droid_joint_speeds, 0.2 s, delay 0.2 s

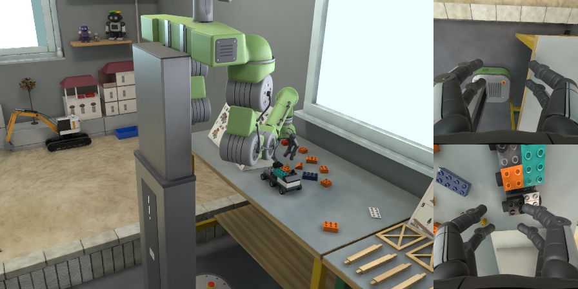R joints -35 -17 77 52 121 146 -13, 420 37 95, 0 0 -100, -98 19 0, 55, tips 19 -37 146, 18 34 147, -18 28 146, -18 -27 146. L joints 80 -20 73 55 127 139 -133, 147 593 59, 0 0 -100, 100 2 0, 72, tips 18 44 147, 18 -44 146, -18 -43 147, -18 43 147. Torso joints 693. Base. Camera -559 -1125 798, 46 79 -40, 87 -49 2

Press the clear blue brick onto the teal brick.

[0.40, 0.78, -0.94, 0.00, 0.31, -0.40, 0.91, 0.32, 0.000, 0.008, 0.000, 0.000, 0.000, 0.000, 0.000, 0.000, 0.000, 0.000, 0.000, 0.000, 0.01, 0.00, 0.00, 0.00, 0.00, 0.00, -0.01, 0.43, 0.000, 0.000, 0.000, 0.000, 0.000, 0.000, 0.000, 0.000, 0.000, 0.000, 0.000, 0.000, 0.000, 0.000, 0.000, 0.00]
